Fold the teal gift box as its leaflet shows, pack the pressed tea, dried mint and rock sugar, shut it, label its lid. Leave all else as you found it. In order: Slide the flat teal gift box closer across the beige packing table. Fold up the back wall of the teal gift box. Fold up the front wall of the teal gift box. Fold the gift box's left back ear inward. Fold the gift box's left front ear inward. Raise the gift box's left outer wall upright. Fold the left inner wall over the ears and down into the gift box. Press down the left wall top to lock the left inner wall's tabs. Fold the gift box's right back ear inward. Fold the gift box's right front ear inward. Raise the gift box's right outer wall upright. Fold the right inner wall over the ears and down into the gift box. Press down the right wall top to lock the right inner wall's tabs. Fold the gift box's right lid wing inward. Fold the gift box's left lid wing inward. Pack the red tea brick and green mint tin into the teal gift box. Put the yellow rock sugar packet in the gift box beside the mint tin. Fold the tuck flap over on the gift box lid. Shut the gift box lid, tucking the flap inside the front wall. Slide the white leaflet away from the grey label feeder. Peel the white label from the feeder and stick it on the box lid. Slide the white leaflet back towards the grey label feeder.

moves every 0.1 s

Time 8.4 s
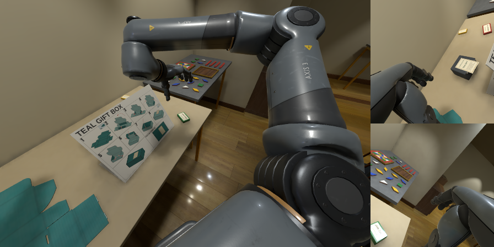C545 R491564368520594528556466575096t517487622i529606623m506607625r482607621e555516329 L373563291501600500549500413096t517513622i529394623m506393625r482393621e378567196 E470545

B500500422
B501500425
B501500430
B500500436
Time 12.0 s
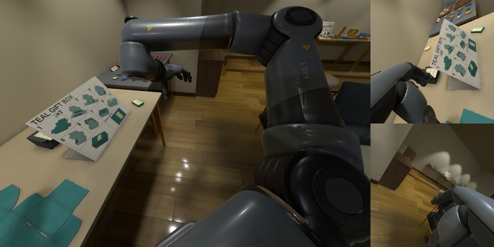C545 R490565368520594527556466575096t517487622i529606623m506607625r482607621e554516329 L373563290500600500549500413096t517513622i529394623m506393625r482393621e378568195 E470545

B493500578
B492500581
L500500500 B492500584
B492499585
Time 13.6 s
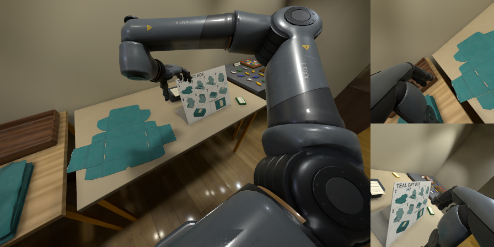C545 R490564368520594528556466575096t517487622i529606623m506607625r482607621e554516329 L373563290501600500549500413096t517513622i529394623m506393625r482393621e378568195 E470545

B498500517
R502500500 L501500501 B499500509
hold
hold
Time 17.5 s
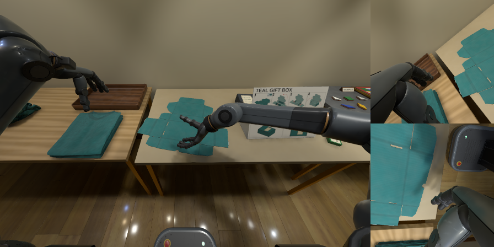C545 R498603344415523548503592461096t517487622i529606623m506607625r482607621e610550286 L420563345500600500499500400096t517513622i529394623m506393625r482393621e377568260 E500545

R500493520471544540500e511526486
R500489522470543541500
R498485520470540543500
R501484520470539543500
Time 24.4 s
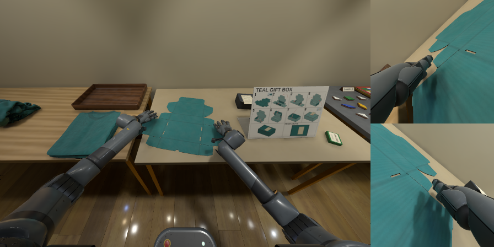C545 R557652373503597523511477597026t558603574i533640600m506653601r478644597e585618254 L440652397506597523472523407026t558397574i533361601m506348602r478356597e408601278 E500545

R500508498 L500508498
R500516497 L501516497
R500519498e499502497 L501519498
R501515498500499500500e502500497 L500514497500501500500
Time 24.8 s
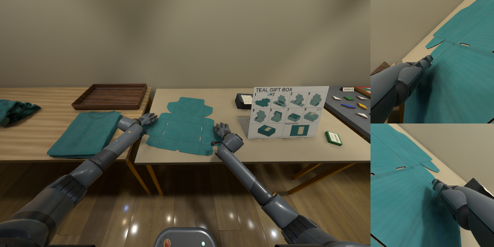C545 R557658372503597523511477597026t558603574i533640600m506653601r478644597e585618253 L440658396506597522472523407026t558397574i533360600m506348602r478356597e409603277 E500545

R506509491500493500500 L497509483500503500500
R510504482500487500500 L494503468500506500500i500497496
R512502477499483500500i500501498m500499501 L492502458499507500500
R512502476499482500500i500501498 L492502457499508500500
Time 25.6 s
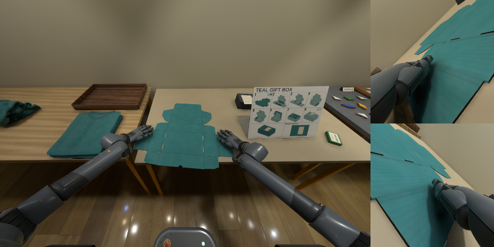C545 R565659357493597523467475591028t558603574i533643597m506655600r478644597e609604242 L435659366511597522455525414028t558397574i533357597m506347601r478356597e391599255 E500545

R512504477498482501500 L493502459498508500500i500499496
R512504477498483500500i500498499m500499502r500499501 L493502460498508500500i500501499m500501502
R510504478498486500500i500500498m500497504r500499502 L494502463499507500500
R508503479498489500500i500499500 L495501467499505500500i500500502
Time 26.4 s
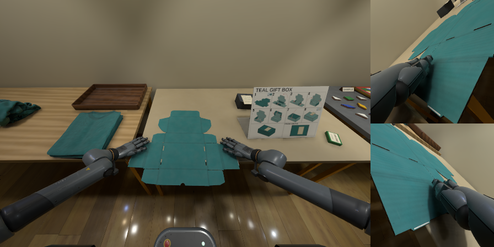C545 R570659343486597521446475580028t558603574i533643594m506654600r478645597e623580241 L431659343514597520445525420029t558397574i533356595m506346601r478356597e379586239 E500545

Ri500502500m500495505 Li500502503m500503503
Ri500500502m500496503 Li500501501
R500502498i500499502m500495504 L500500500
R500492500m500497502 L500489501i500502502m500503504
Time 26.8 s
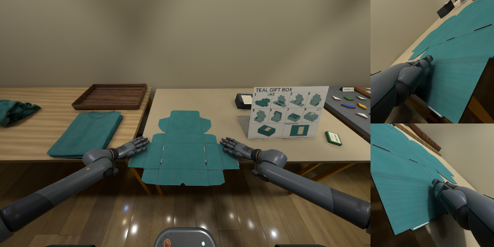C545 R570658343486597521445475580028t558603574i533643596m506653602r478644597e624579242 L431659343514597520445525420028t558397574i533358597m506348602r478356597e379586239 E500545

R500483505m500496502 L502480501499501501500i500502502m500503504
R499487522501500501500m500500498 L512483491500507500500i500498497m500499500
R498497540503500503500m500503496 L523493477500513500500i500497496m500498498
R497504548504499503500m500503497 L529499471500516499500
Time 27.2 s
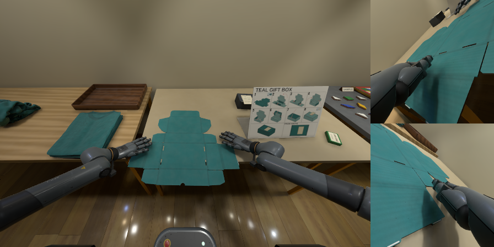C545 R570655355484596523446472579027t558603574i533642597m506652602r478644597e623577249 L438654337516597518435524428026t558397574i533360600m506348603r478356597e376578240 E500545

R498505548505499503500 L529501471500517499500m500498497
R498505544505500503500 L526501472501515499500m500497496
R498504539504500503500 L524500474501514499500m500497496
R498504539504500502500e482477550 L525500474500514498500
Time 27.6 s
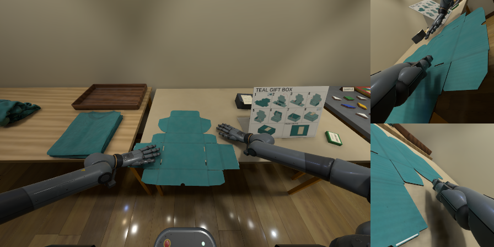C545 R568657371480594528447466577027t558603574i533642597m506652602r478644597e618574268 L448654326521597516423526442026t558397574i533360600m506349604r478356597e374570243 E500545

R500505545504500502500e473483553 L527500472500515498500
R500505538503500502500e474493540 L529501471500516499500
R499501520 L531500470500517499500
R500500504501500500500 L531500468500517499500e501504505
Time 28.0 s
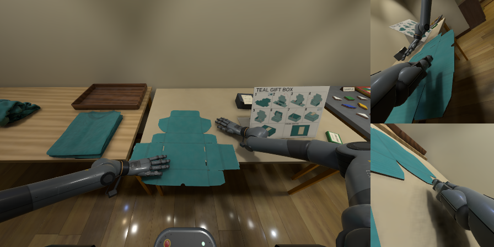C545 R568658385477592532448461576027t558603574i533642597m506652602r478644597e609569284 L460654313525596511412528462026t558397574i533360600m506349604r478356597e374567245 E500545

L530499468500517499500e502507505
L525505474500514499500e503512504
L513516488
L503525497
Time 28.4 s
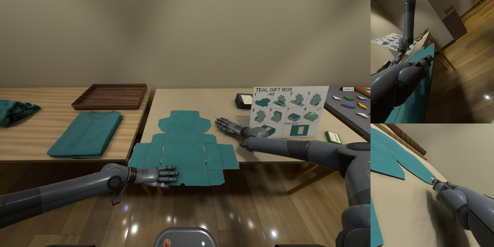C545 R568658385477592533448460575027t558603574i533642597m506652602r478644597e609570284 L469658303528596507407529479026t558397574i533360600m506349604r478356597e375572247 E500545

L499527500
R495500501500499500500 L499522499m500498498
R485502504500496500500 L500513499
R477503507500493500500 Lm500497496
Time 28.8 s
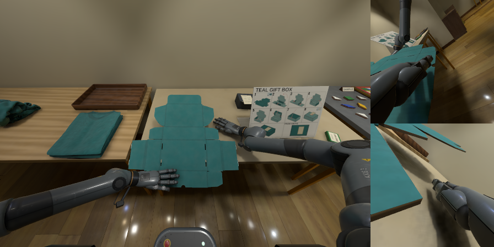C545 R564658387476592532445460573027t558603574i533642597m506652602r478644597e607570286 L470665303529596507407530479027t558397574i533360600m506347602r478354595e377578247 E500545

R474503507500493500500 L499501501m500497496
R473502507500493500500 Lr500503503
R474502507500493501500
R479501506500494501500 L499495502r500504504
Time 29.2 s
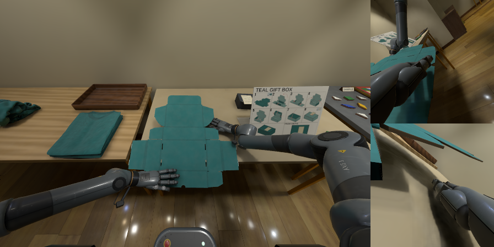C545 R554659389473592530438460568027t558603574i533642597m506652602r478644597e600570293 L470665303529596507407530479027t558397574i533360600m506346601r478354595e377578247 E500545

R489499503501496501500 L499483503499498500500
R497497501 L501475509499496500500r500503504
R501497500500499500500 L503477516500494500500r500502503
R500498500 L504483527500492500500r500500501
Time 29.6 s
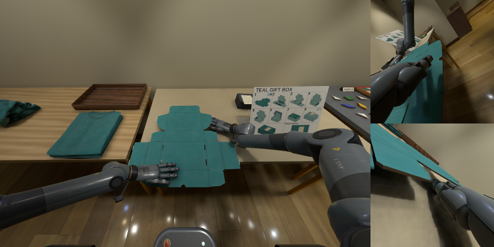C545 R551658390471591529436459565027t558603574i533642597m506652602r478644597e597570295 L470656308528596508408529473027t558397574i533360600m506346600r478358599e375574248 E500545

L504490537500490500500r500499499
L505495543500489500500r500498498
Ri500501500 L506495544500489500500
L504501535500491500500
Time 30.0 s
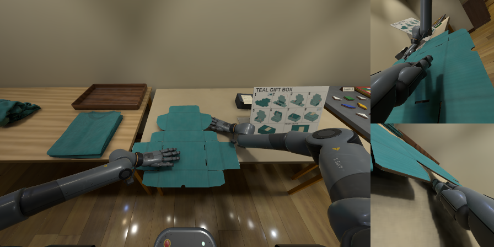C545 R551658390471591529436459565027t558603574i533643596m506652602r478644597e598569295 L472654324527596511413529460027t558397574i533360600m506346600r478356597e379582252 E500545

L502512518501495500500r500500499
R500498500i500500499 L500522504r500501500
R500495500501499501500i500501499 L500526499
R500494500501498501500 L499522499m500501500r500501501
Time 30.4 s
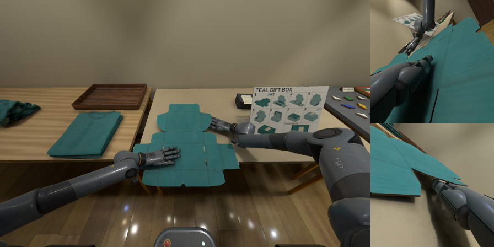C545 R551657390470591529435458564028t558603574i533643596m506652602r478644597e598569295 L473661330528595514415531457030t558397574i533356595m506344598r478355595e383588254 E500545

R500497500 L499515498i500499499
Rt499500500 Li500501501
Li500501501m500503503
L498509498i500501501m500504504
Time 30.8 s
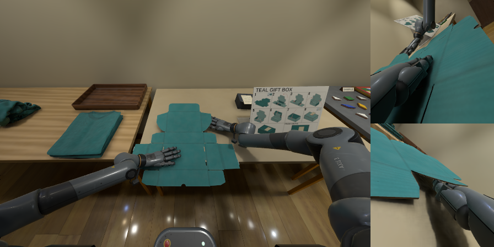C545 R551657390470591529435458563028t557603574i533644596m506652602r478644597e598569295 L473662330530594516416534457031t558397574i534354593m506344598r478354594e383588254 E500545

R499497500501498501500t501500500 Li500502502m500504504r500502503
R497490500502494503500i500500499 Li500504503m500505505
R495483498502491503500i500500499 Li499505504m500505505r500503505
R495477495500487501500t500500501i500501498 Li499505505m500506505r501504505
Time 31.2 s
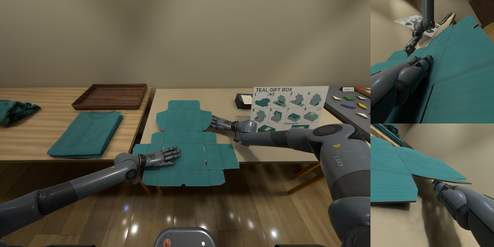C545 R549652389465589528430455556026t555604574i533642598m506652602r478644597e597567296 L473662330530594517416534457031t558397574i534355593m506344598r478354595e383588254 E500545

R495475492499485499500t501500500i500501498 Li499505506r501505505
R495475489498484497500t504499500i500501498 Lm500504503r501505505
R494480487498484497500t505498500 Li499505507m500507506
R494486489498486497500t505498500 Lm500507507
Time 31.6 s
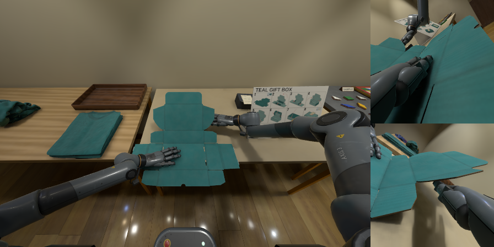C545 R547642384463591518417459539025t555604574i533640600m506652602r478644597e596558299 L473662330530594516416534457030t558397574i534355593m506345597r478354595e383589254 E500545

R494490490498488498500t505498500e497495503 Li499506507
R494491492499489498500t507498499e499497500 Li499505506m500507508r501505506
R494492489499488497500e499495500
R491490484499487496500t506498499e501492500 Li499505506m500507509r501505506
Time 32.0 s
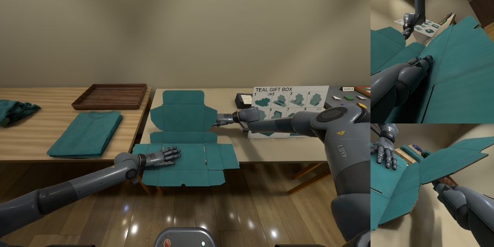C545 R544638379465593510410463525026t558604574i533640600m506652602r478644597e595555300 L473661330530594516416534458030t558397574i534356594m506346598r478355595e383588254 E500545

R489490478499486495500e504489499 Li499506507r501506507
R489492475499486495500t505498500e504487498 Lm500508509
R491497472499488496500 Li499506507m500508509
R494499470500491497500 Li499506507m500508509r501506507
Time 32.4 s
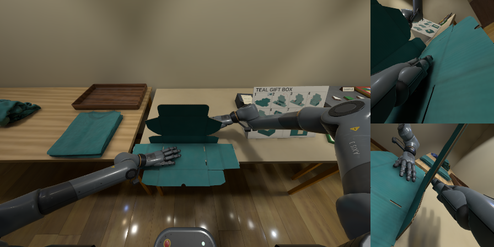C545 R540635368470595502405470508027t560603574i533640600m506652602r478644597e597550299 L474661330530594517416534458029t558397574i533356595m506346599r478355596e383588254 E500545

R496504468500494497500 Li499507508m500508509
R497509467500495497500 Lm500507508
R498513470500496498500t502499500 Lm500508509r501505505
R499515474500497498500 Li499507508m500508509r501505506
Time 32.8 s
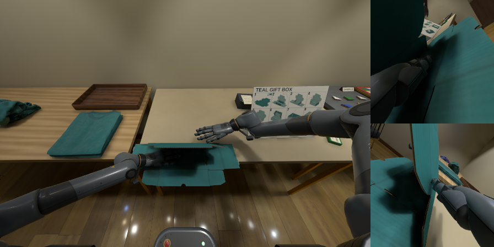C545 R539639355473596501404473502027t559603574i533640600m506652602r478644597e602546295 L474661330530594517416534458029t558397574i533357596m506346600r478356597e383588254 E500545

R499514481500497499500t501499500 Lm500509510r501504505
hold
R500503499t502500500 Li499506507r501505505
Rt504499500 Lr501505505
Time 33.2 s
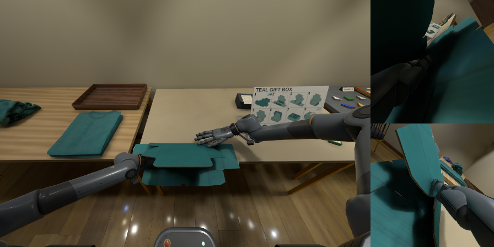C545 R539642351474596500404474500026t558603574i533640600m506652602r478644597e603547294 L474661330530594517416535458029t558397574i533357596m506346601r478356598e383588254 E500545

Li499507507r501504504
Rt502499500 Li499508508
Lm500509510
Li499506506
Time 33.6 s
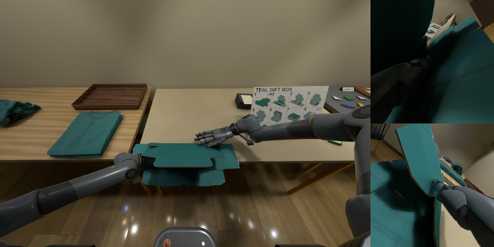C545 R539642351474596500404474500026t558603574i533640600m506652602r478644597e603547294 L474661330531594517416535458028t558397574i533357597m506347601r478356598e383588254 E500545

Lr500504503
R500501501500500499500t502500500 Lm500508508
R502496510500501500500 Lm500508508
R506486528500503502500 Li499507507r501505505
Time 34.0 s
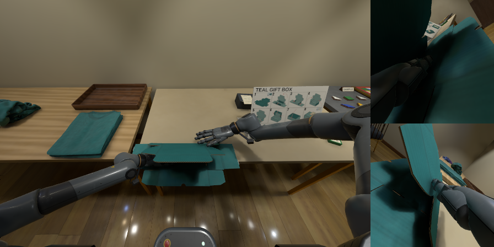C545 R540641354473596500404473501026t559603574i533640600m506652602r478644597e603547294 L474661330530594517416535458029t558397574i533357596m506346601r478357597e383588254 E500545

R512482543500506503500t502499500e488500510 Lm500510509
R519488550500507503500t501499500 Lm500510510
R521496546501509503500
R519503533501513504500 Lm500510510r501505505
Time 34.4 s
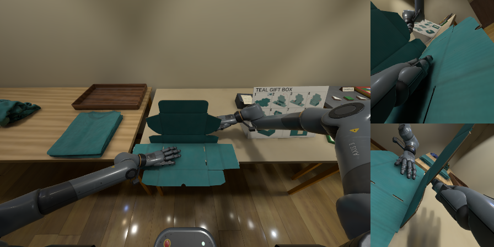C545 R547636372468595504406468513027t559602574i533640600m506652602r478644597e598551298 L474661330530594517416535458028t558397574i533358596m506347601r478357598e383588254 E500545

R518507523501516504500t500501500 Lm500510510
R517509519502516504500t499501500
R519509516502516503500
R521508510501516502500
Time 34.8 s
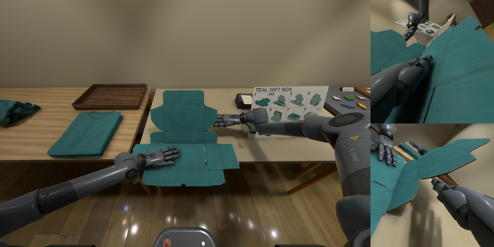C545 R555639380465593513414462534026t559603574i533640600m506652602r478644597e600556296 L474661330530594517416535458028t558397574i533358597m506347601r478357598e383588254 E500545

R522507506501515502500 Lr501504505
R522507505501515502500t499500500
R520508494501511501500
R516509472501501501500 Lr500503504
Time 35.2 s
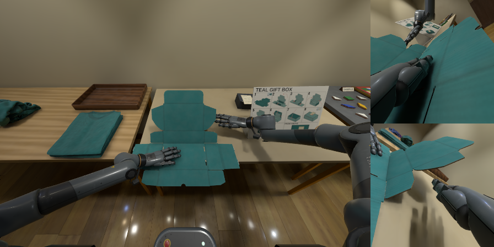C545 R564642378466592521422460548026t558603574i533640600m506652602r478644597e607558290 L474661330530594517416535458028t558397574i533358597m506347601r478357598e383588254 E500545

R513510454501494502500e522493475 L497506496m500510510r500502503
R511510448501492502500e521492474 L497494494496499505500i499506507
R510510448500492502500e518492474 L498487495496501505500m500509510
R511510446500492502500e516493476 L497487500497507504500m500507508r500500499
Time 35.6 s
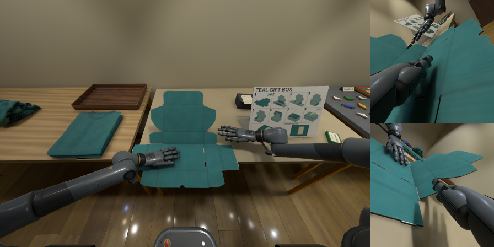C545 R569646356462591518418457538026t558603574i533640600m506652602r478644597e616555278 L473657328528595514415531458022t558397574i533363603m506354609r478359601e382587252 E500545

R509508456500493501500 L497491504499509503500i500499499m500506506r500498497
R504505478500496501500 L498496503499505501500i501495495m500499498r500497496
R501502494 Li501494494m500494494
Lm500493493
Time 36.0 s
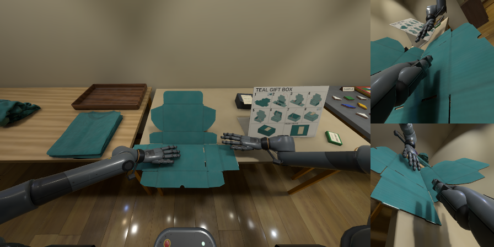C545 R571648347460590517417456534026t558603574i533640600m506652602r478644597e619553273 L472656329527596511412529463025t558397574i533358598m506352607r478356597e381582257 E500545

R499500500 L500500500i500498498m500493493
Li500500499m500496495
R500501498 L500500501500501500500
R503505480500497501500 L498501505500506501500e501493512
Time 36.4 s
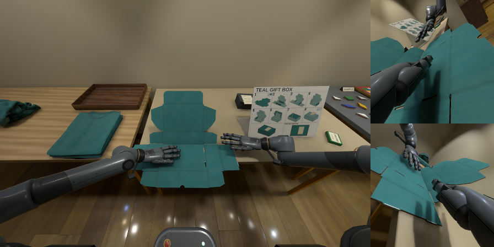C545 R571648346460590516417456534027t558603574i533641600m506652602r478644597e619553273 L472656329527596511411529465027t558397574i533359599m506348602r478356597e381582257 E500545

R505509459501493503500 L496501509500513501500i500501500
R504512448501491505500 L496499511500517500500i500501500
R501513447501491507500 L498498511500518499500i500497496
R499514448501491508500 L497499511500517500500
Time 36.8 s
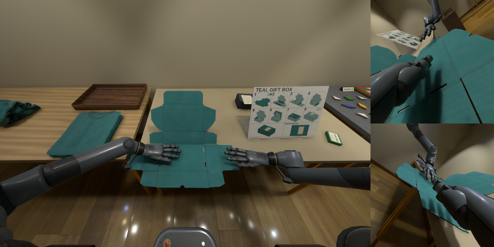C545 R572653324451586513417449522027t558603574i533641599m506652602r478644597e622554266 L471656334529596504405529487026t558397574i533361602m506347601r478356597e384583265 E500545

R498517449502491508500 L496500511499517500500
R495523452502492511500e499519499 L496500512499517500500
R494529456501493513500 L497500512500517500500
R492535459501493515500 L497505509500514500500i500501500
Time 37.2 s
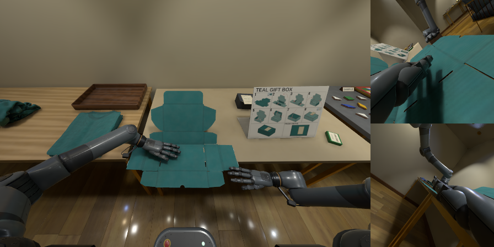C545 R570662306438578509423438512027t558603574i533641599m506652602r478644597e622562265 L469656338529596498405529509027t558397574i533360600m506347601r478356597e391587273 E500545

R490537462501494515500 L498512506499509500500i500497496
R480531471501495513500 L499518502499504500500
R469521480501496509500 L499521500
R457510491501498504500e490515507 L499517499500500501500i500498497e505504503
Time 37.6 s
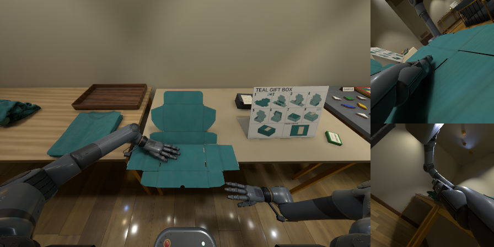C545 R559675293424564505436423505027t558603574i533641599m506652602r478644597e617580266 L469661340532595495407532517030t558397574i534356595m506345598r478354595e396591277 E500545

R449502498 Li500500499
R446498503 Li500503503m500502503r500502503
R449497502
R468488502500499498500 L499508499i500504503m500504505r500504504
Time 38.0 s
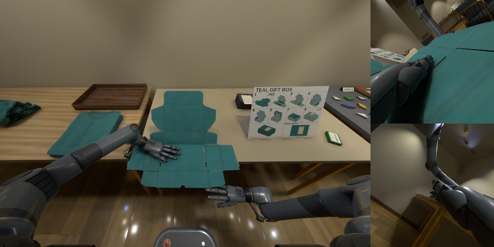C545 R537674293424564505436424504027t558603574i533641599m506652602r478644597e614583269 L469662340533594494407533517031t558397574i534355594m506344597r478353594e396591277 E500545

R491478501500499495500 Li499504504m500505506r500504505
R504472504500499493500r500501499e514466499 Li499504504m500506507
R506472507500498493500r500501498e512465499 Li499505503m500506507r501504505
R507472512500497492500r500504495e509467500 Lm500506508
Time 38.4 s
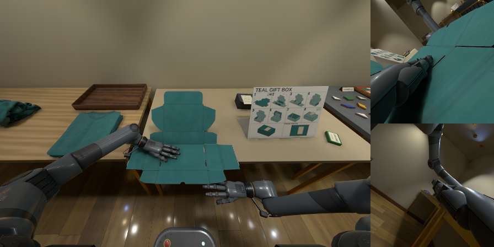C545 R537665295430571504429430503027t558603574i533641599m506652602r479640602e618571269 L469662340533594495407534517031t558397574i534354593m506344598r478354595e396591278 E500545

R507472516500498490500r499505494 Li500503501m500507508
R506474520500498489500r499505494 Li500502501r500504505
R506476522499498489500r499505494 Li500503503m500507508r501505505
R506480525499498489500r499506493 Li499504504m500509510
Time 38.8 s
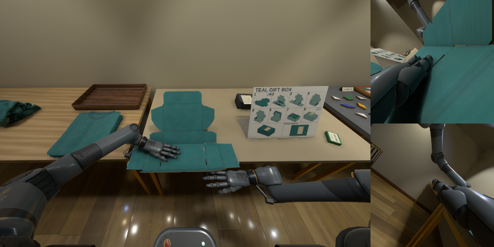C545 R541654302444583501417444501027t558603574i533641599m506652602r479641601e621558268 L469662340534594495407534516031t558397574i534355591m506344597r478354595e396591277 E500545

R506483527500498489500r499506492 Li499504505m500510511r501506506
R505488528500499490500r499506493 Li499504505m500510512
R505493527500500492500r499505494 Li499504505m500511512
R504498525500500493500r500503496 Li499504505
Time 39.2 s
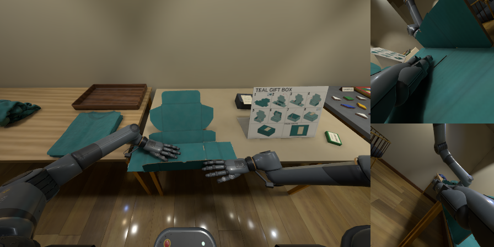C545 R544650312456590500410456499027t558603574i533641599m506652602r478645596e620552271 L470662341533594495407534515029t558397574i533357594m506345599r478355595e396591277 E500545

R504502523499501494500r500503496 Li499504505m500512512r501506507
R503502516499501496500 Li499504506m500511511
Rr500503497 Lm500512512r501506507
R501501504r500502497
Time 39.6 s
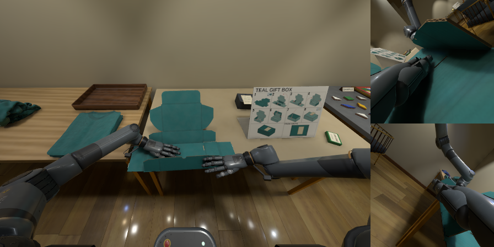C545 R544651317460592500408460498027t558603574i533641599m506652602r478647593e619551274 L470662341533594495407534515029t558397574i533357595m506346600r478356597e396591277 E500545

R500501502499502501500i500502497r500501499 Li499504506m500512512
R499499492499502503500r500499502 Lm500512512
R498497481499502507500r500500501
R496494472499502510500e508499484 Lm500513513
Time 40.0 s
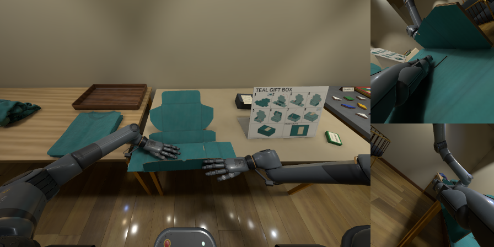C545 R543650311454589500411454500027t558603574i533640600m506652602r478647594e620551271 L470662341534594495407534516029t558397574i533357596m506346600r478356597e396591277 E500545

R494489471499502511500
R491484488499505503500r500499501 Li499505505
R488480508498508493500
R486477519497509487500 Li499504504
